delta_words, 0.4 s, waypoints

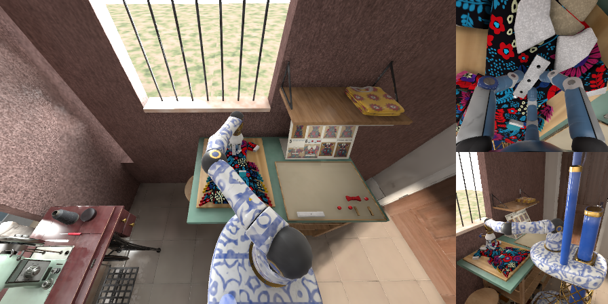R 45 759 625, 0 100 0, 100 0 2, 29, tips 0 -24 147, 19 11 147, -18 11 147. Base. Head 0 52. Camera 826, 0 78 62, 100 0 0

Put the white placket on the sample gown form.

R down 4 close 15t500505498i498496499m502496499 B500500500 E501500
